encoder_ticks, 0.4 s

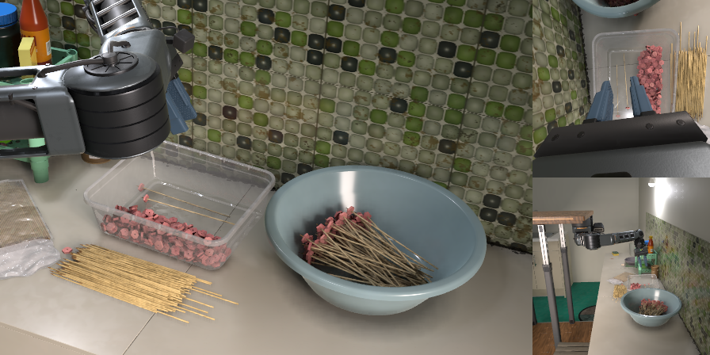R joints 77 97 -88 115 -108 98 123, 773 -287 211, 15 -43 -89, -99 -9 -12, 30. Torso joints 241. Camera -209 -782 794, 80 28 -53, 36 -93 5
2922,3153,1049,3356,814,3160,3452,30,241

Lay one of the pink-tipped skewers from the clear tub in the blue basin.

2740,3193,815,3234,757,3184,3615,30,243
